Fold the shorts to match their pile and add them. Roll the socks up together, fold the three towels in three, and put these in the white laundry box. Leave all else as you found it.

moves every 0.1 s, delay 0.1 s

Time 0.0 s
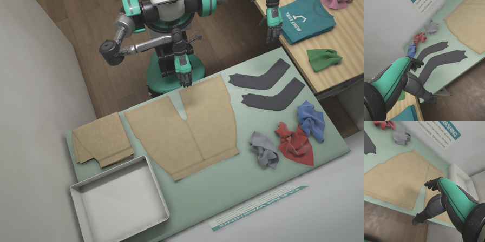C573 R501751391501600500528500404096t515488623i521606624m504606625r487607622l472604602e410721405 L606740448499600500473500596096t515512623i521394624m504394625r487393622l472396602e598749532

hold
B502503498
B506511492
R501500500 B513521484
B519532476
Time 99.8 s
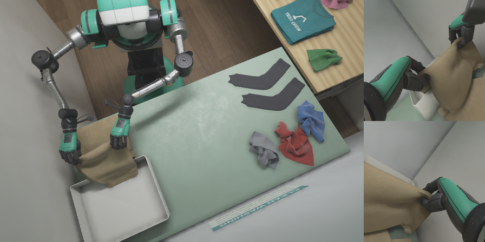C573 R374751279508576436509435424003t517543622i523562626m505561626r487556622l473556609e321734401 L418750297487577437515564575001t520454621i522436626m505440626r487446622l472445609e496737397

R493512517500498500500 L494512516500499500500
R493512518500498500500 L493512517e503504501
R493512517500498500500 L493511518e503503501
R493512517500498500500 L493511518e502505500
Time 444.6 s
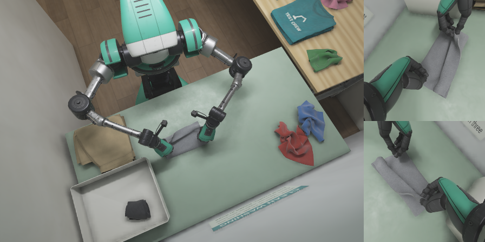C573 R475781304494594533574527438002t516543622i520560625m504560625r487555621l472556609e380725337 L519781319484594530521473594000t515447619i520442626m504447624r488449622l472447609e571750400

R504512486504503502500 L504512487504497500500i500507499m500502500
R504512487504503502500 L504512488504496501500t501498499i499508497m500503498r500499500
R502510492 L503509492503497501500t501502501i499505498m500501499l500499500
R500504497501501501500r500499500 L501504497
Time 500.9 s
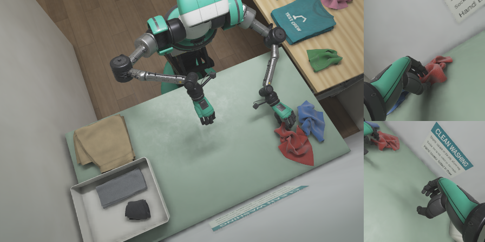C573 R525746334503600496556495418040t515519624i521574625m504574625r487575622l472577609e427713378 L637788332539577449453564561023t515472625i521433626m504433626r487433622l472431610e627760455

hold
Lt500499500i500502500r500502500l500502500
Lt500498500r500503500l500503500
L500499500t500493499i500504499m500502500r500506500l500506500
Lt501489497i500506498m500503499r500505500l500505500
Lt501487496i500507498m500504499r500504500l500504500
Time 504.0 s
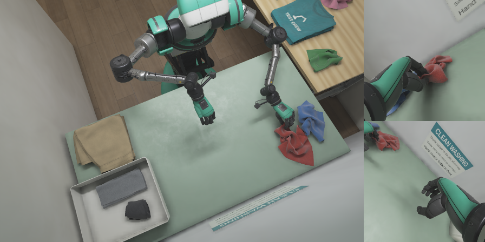C573 R525746334503600496556495418040t515519624i521574625m504574625r487575622l472577609e427713378 L637787332535581453451559564000t516458622i522443625m504444624r487448622l472447610e627759454

L496477498505506503500m500508496r500501500
L495477498506506504500i498520492
L494476499506505504500
L493475498506505503500
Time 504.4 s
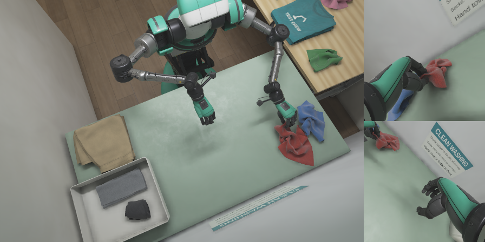C573 R525746334503600496556495418043t515518624i521576625m504576625r487577622l472579609e427713378 L635781331530584456453554570000t516457623i522442626m504444625r487449622l472447610e628753454

L493474498505505503500m501509496
L492473498505506503500l500501500
R499499501500501500500 L490472499505507503500
R499499502499502500500 L488471501504508502500e501484497
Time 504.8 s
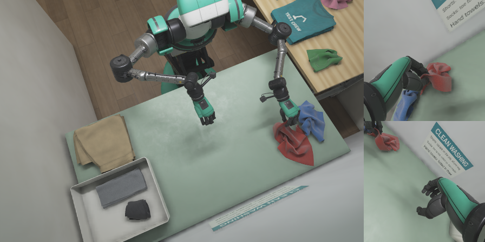C573 R525746334503600496556495418043t515518624i521576625m504576625r487577622l472579609e427713378 L632770330522589461456545578000t516457623i524443626m505444625r487449621l472447610e629748452

R497500503499502500500 L485469503503508501500t503471484e502483500
R496500504499502499500 L483467505503508501500
R494500504499503499500 L480466507504508501500
R493499504 L478465509504508501500
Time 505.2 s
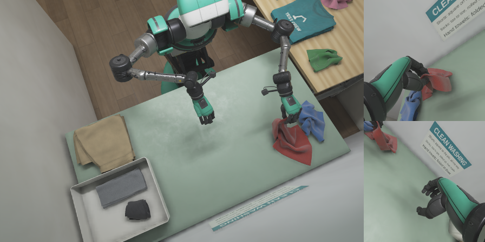C573 R524746335503600495554494416043t515518624i521576625m504576625r487577622l472579609e426713379 L626757331516592464465540585000t516457623i524443626m505444625r487449621l472448610e629742451

R493500505499502500500 L476464511503508501500
R493499506499502499500 L476464512503508501500
R492500506499503499500 L475465513504508501500
R492499505 L475466514504509501500
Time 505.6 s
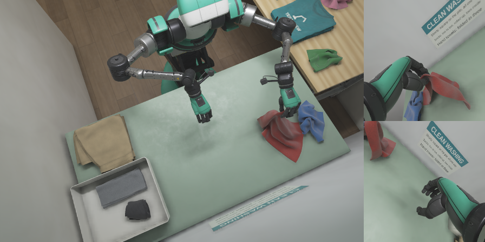C573 R522746336504600493552492415043t515518624i521576625m504576625r487577622l472579609e423714380 L617745335511593466473536589000t516457623i524443626m505444625r487449621l472448610e629737450

R493500505499502500500 L476467514503509502500
R493499505499502500500 L478469515503508502500e498484498
R494500505 L479470516503507501500
R494499504 L479472517502507500500
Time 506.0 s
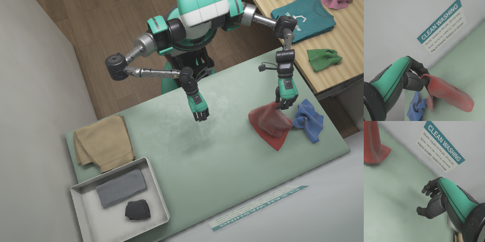C573 R518746338505600491548490413043t515518624i521576625m504576625r487577622l472579609e421715382 L606730341505595470484530594000t516457623i524443626m505444625r487449621l472448610e628731449

R495500503 L479473518501507500500
R495500503 L479474519501507500500
R495500504 L479474521502507500500
R495499504 L478474522502508500500
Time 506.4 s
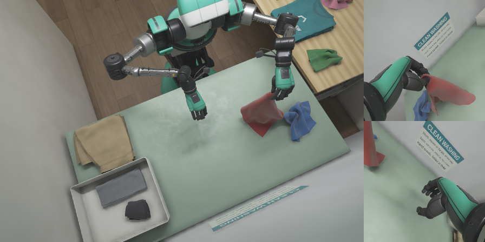C573 R516746339505600491548490413043t515518624i521576625m504576625r487577622l472579609e419715383 L598720347502596471492529595000t516457623i524443626m505444625r487449621l472448610e628726449

R494499504 L477475523501508500500
R494500504 L478475524501507500500
R495500504 L478477526501507500500e498487502
R496500503 L478477527501507500500e498486503
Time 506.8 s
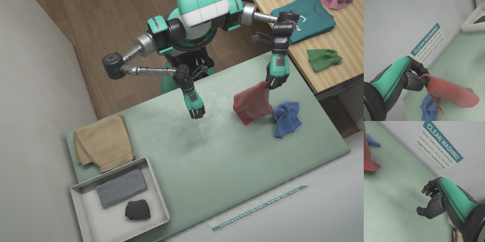C573 R514746341504600491548490413043t515518624i521576625m504576625r487577622l472579609e416716384 L588709358499596473504527596000t516457623i524443626m505445625r487449621l472448610e627722449

R495499503 L478478528502507500500e498486503
R495500503 L477478529502507500500
R495500504 L477479530501507501500
R496499503 L479481529501507501500
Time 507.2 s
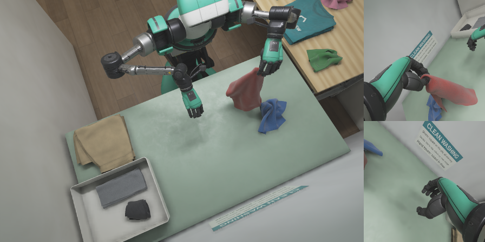C573 R512746342504600491548490413043t515518624i521576625m504576625r487577622l472579609e415717385 L578700369497597475513525596000t517457623i524443626m505445625r487449621l472448610e626717450

R497499502 L487488520
L495495508r500501500
hold
hold
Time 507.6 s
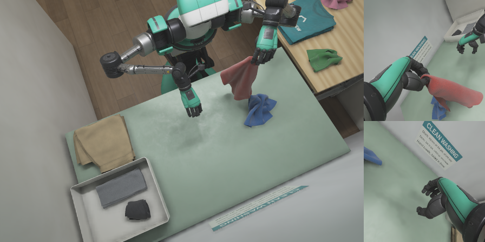C573 R511746343504600491548490413043t515518624i521576625m504576625r487577622l472579609e414718386 L572694377495597476519525595000t517457623i524443626m505445625r487449622l472448610e625714451

hold
hold
L499499500
hold
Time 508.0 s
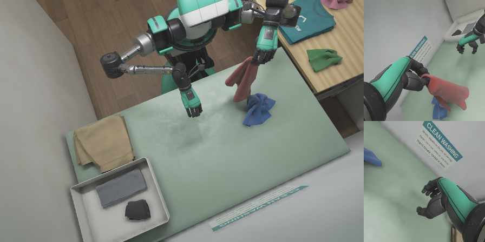C573 R511746343504600491548490413043t515518624i521576625m504576625r487577622l472579609e414718386 L572695377495597476519525595000t517457623i524443626m505445625r487450621l472448610e625714451

hold
hold
hold
hold
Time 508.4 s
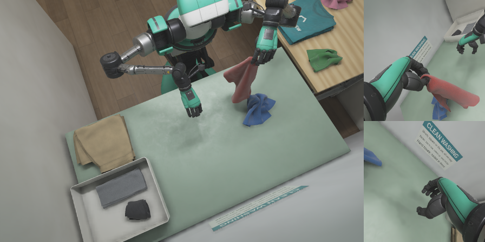C573 R511746343504600491548490413043t515518624i521576625m504576625r487577622l472579609e414718386 L572694377495597476519525595000t517457623i524443626m505445625r487450621l472448610e625714450

B499500500
B492497500
B481493500
R498498503 B468488500
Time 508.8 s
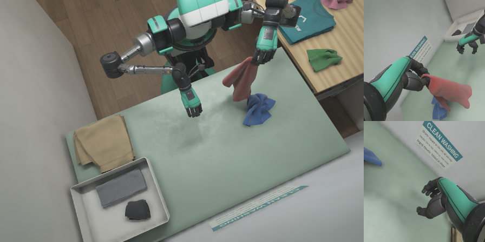C573 R510746343504600492548491413043t515518624i521576625m504576625r487577622l472579609e413718387 L572695377495597476519525595000t517457623i524443626m505445625r487450621l472448610e624714451

B456485500
B447481500
B442479500
B439478501
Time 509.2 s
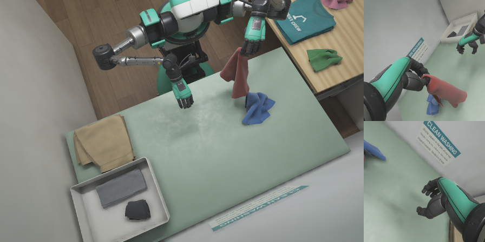C573 R498746357504600491548490413043t515518624i521576625m504576625r487577622l472579609e401718400 L560694391495597476519525595000t517457623i524443626m505445625r487450621l472448610e613714464

B440479501
B444480500
B450482500
B459485500
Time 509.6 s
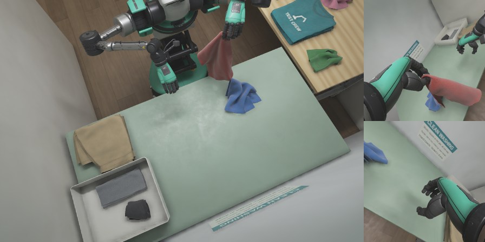C573 R481745376504600491548490413043t515518624i521576625m504576625r487577622l472579609e384718419 L542694410495597476519525595000t517457623i524443626m505445625r487450621l472448610e595714483

B472490500
B486495500
hold
L504502496
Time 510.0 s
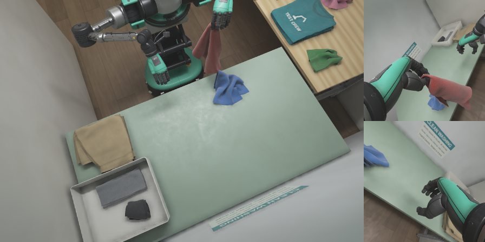C573 R471745386505599491548490413043t515518624i521576625m504576625r487577622l472579609e375718428 L532694420495597475519525595000t517457623i524443626m505445625r487450621l472448610e586714493

hold
hold
hold
hold
